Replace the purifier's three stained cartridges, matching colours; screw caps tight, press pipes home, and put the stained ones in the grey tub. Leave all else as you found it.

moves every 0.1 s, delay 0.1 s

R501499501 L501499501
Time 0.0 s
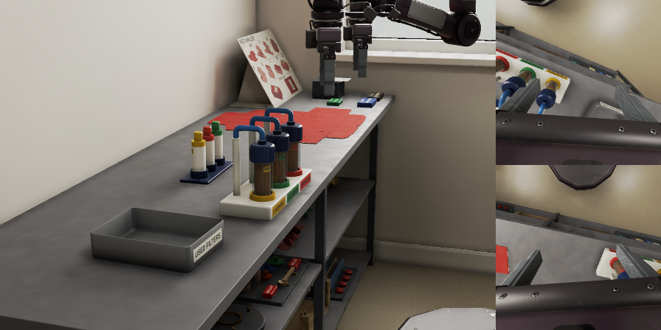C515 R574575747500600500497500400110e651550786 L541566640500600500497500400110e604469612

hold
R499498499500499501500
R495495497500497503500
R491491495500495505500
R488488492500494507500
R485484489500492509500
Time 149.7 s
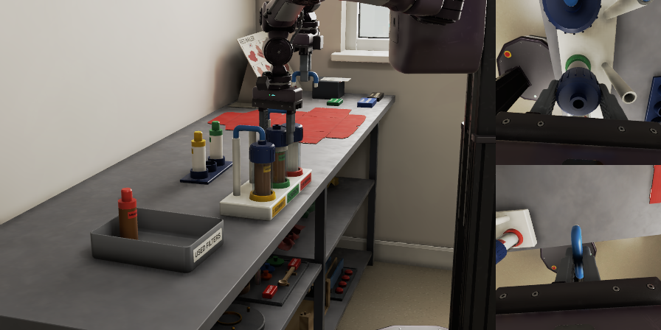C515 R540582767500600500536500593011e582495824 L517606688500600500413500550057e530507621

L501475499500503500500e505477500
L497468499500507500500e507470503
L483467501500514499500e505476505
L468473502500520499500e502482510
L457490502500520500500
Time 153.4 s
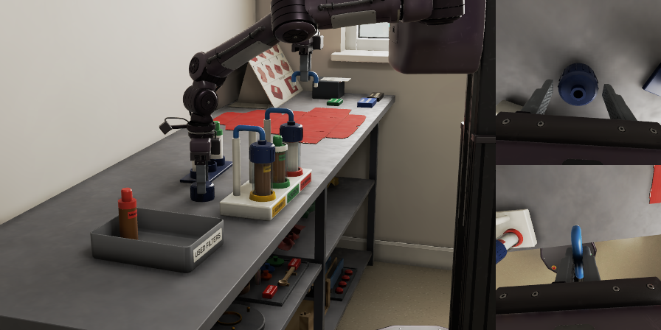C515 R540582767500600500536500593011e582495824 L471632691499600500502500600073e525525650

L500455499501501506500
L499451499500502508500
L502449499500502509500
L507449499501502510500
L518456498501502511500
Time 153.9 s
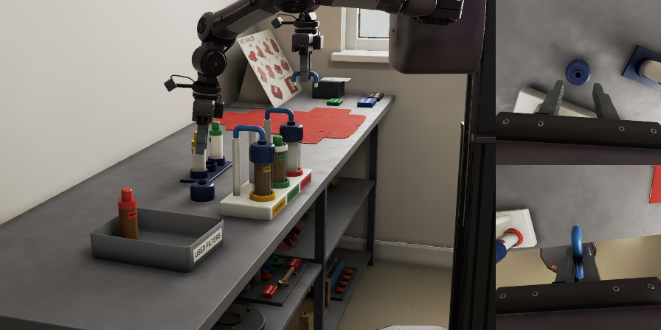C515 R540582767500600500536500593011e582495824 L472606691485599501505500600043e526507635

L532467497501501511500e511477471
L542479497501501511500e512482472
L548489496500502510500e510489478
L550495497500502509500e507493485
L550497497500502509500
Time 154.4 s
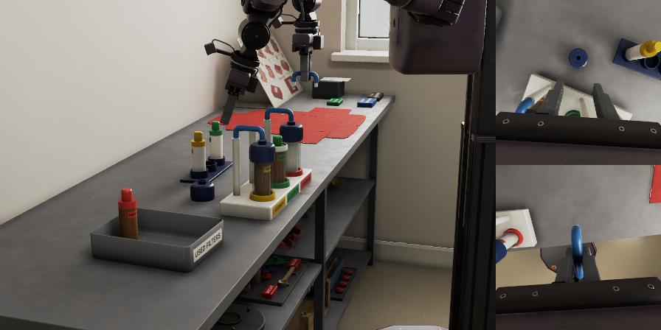C515 R540582767499600500536500593011e582495824 L491593690464593503508500600043e532498621

L549496496500502508500
L545497497500501507500
L536497497500501506500
L524498498500501504500
L513499499500500502500
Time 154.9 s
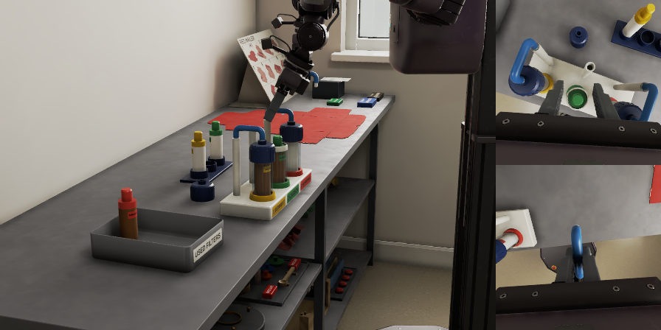C515 R540582767499600500536500593011e582495824 L514591688451587505511500599043e532496622

L506500499500500501500
L502500499
hold
L501499499
L501501499
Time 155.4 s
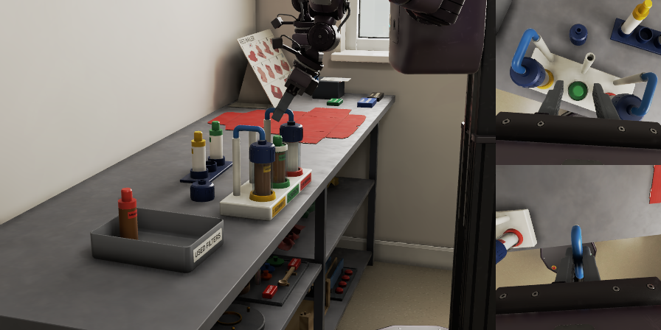C515 R540582767500600500536500593011e582495824 L516591688450587505511500599043e532496623

L501506500e499501502
L502514500
L502521500
L502524500
L501522499
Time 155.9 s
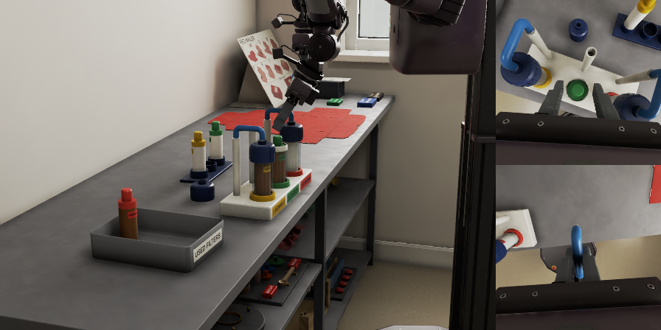C515 R540582767499600500536500593011e582495824 L516600688450587505511500599043e530501626

L501517499
L502513499
L502507499
hold
hold
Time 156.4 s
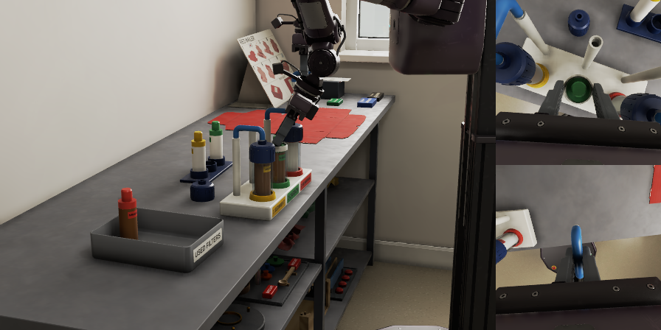C515 R540582767499600500536500593011e582495824 L517606688450587505511500599043e528505627

L501499500500500500474
hold
L501500499
hold
hold
L501499499
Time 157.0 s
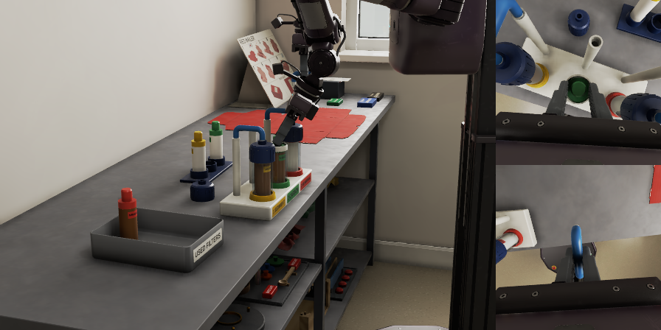C515 R540582767500600500536500593011e582495824 L517606688450587505511500599021e528505627

hold
hold
L501492499
L501485499
L501476500
L501469500e507479493
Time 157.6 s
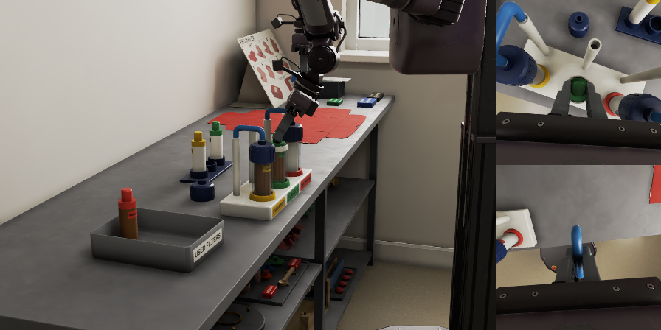C515 R540582767500600500536500593011e582495824 L517602688450587505511500599021e530502626

L501466499e509477492
L501466499e511473493
L501466499e515468495
L501465499e517469494
L501462500e520467492
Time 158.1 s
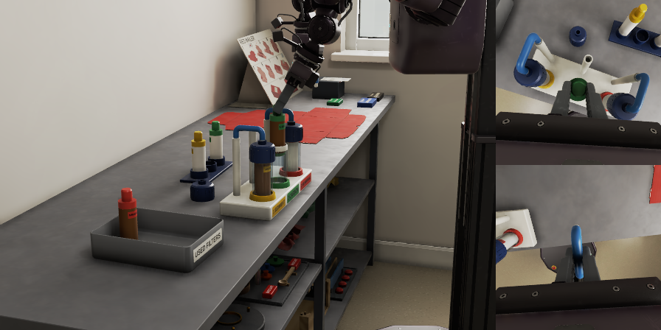C515 R540582767500600500536500593011e582495824 L517583688450587505511500599021e537486622

L500458499500501500500e524469488
L496454496500502500500e525478478
L490454490500503500500e522493469
L479467479501503500500
L468483469500503500500
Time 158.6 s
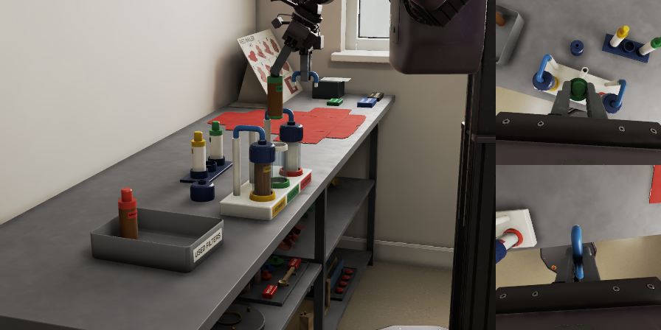C515 R540582767499600500536500593011e582495824 L513560686451587507514500599021e549478609

L462496464500502500500
L462504464500502501500
L463506464500502501500
L463506465500502501500
L463506465500502500500e507514485
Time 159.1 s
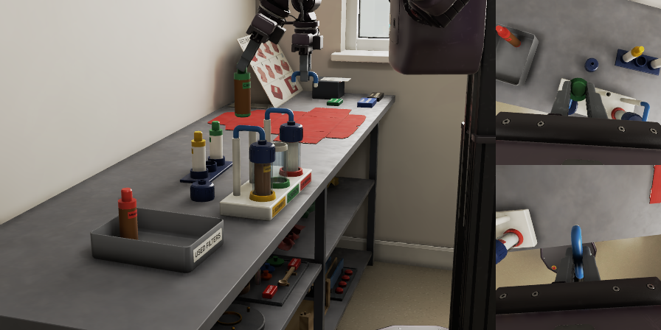C515 R540582767500600500536500593011e582495824 L492560667451587509519500598021e556489593

L462506464500502500500e505511490
L462506465500503501500e502512493
L463507465e499511496
L463506465500502501500e496507500
L463506465500502501500
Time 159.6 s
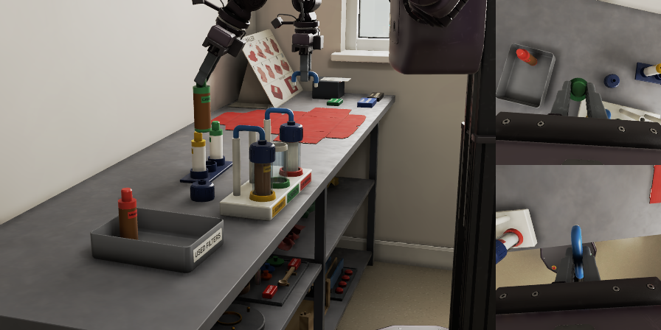C515 R540582767499600500536500593011e582495824 L470564647452587512523500597021e557495589

L463506465500502500500
L463507466499502500500
L464512468499503501500
L468520471500503501500
L477532478500502501500
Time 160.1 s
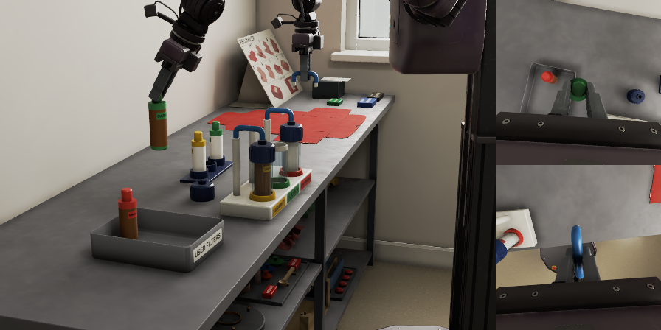C515 R540582767499600500536500593011e582495824 L448570629453587514528500596021e550499593

L486543487500502501500
L495546495500502500500
L500543500500502500500
L502531502
L503518502500501501500
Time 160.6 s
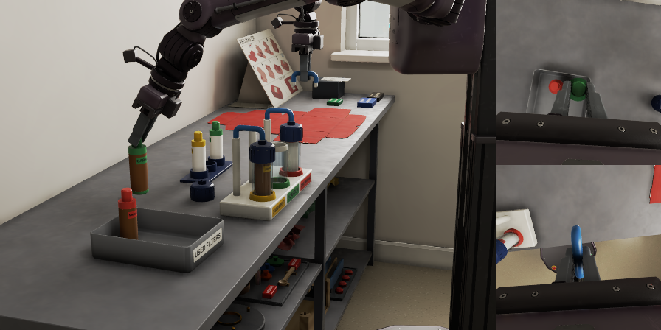C515 R540582766500600501536500593011e582495824 L442593623453587515531500595021e545509595

L502507501
hold
hold
hold
hold
hold
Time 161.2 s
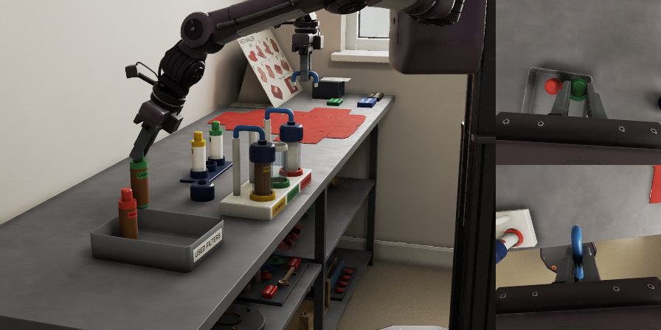C515 R540582767500600500536500593011e582495824 L443597624452587516532500595021e545510595

L502498502
hold
L501498501
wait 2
L502504500
L502511500
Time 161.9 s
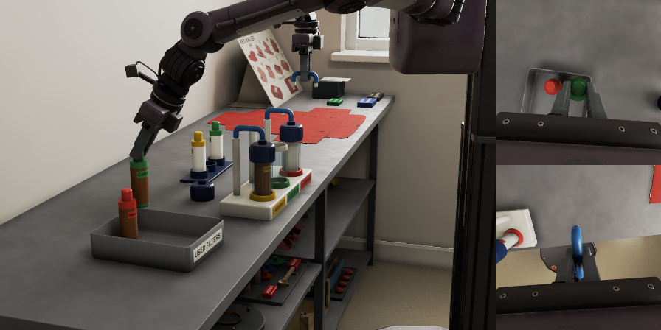C515 R540582767500600500536500593011e582495824 L442597624452587516532500595021e545510595

L502520500
L501528501
L501528501
L501524500500500500500
L502517500
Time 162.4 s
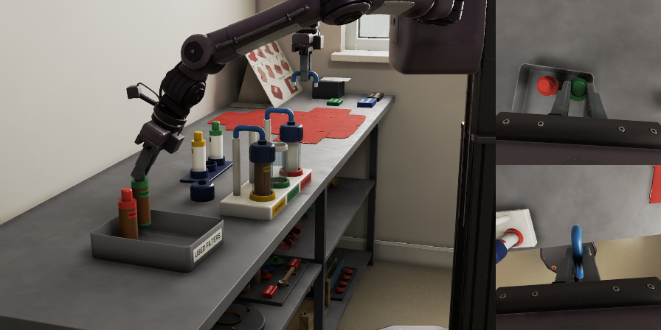C515 R540582767500600500536500593011e582495824 L443610624453587516532500595021e542517597

L502510500
L501504500
hold
hold
hold
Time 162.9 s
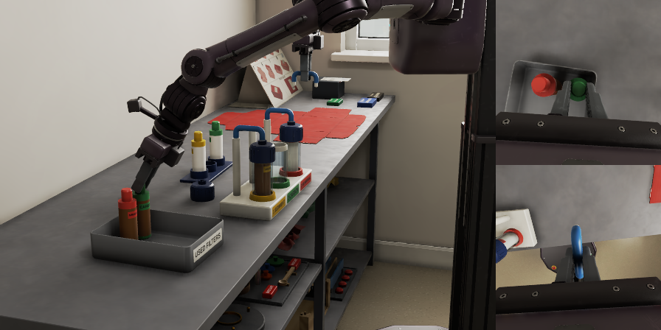C515 R540582767499600500536500593011e582495824 L443614624452587516532500595021e542518598

L502500500500500499515
hold
hold
hold
L501499500
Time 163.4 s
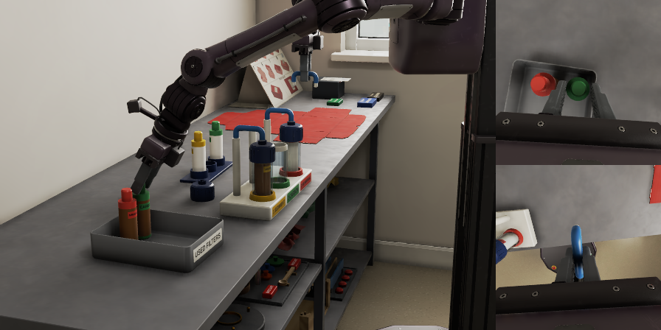C515 R540582767500600500536500593011e582495824 L443614624453587516532500595036e542518598

hold
L501495500
L501489500
L501480502500501501506
L502470504500502500500
L505468514500503500500
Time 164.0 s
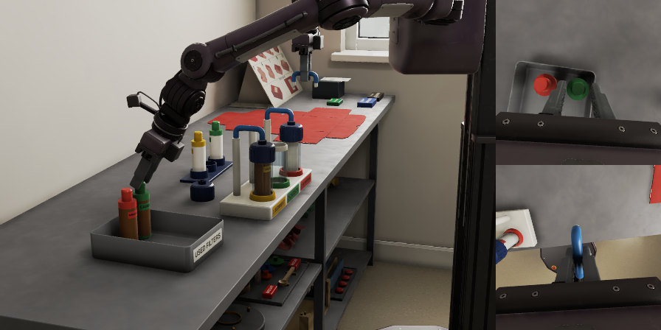C515 R540582767500600500536500593011e582495824 L443608624453587516533500594036e543515596

L508474532500505500500
L511485545500506500500
L512493552500506500500
L513498553500505499500
L513499553500505500500
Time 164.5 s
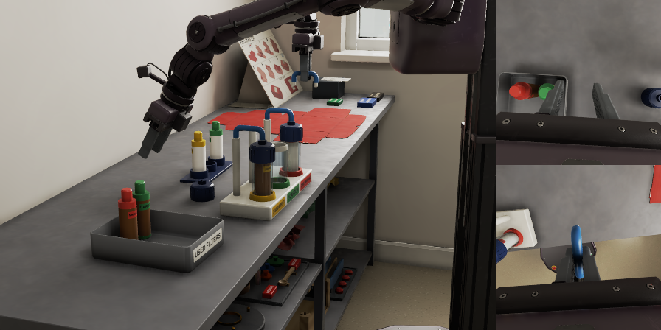C515 R540582767500600500536500593011e582495824 L448599645455587521542500591042e541511599

L514499551500505500500e487497518
L513499551501505500500e486498520
L513498552501506500500e485499523
L513499552500506500500
L513499551500505500500
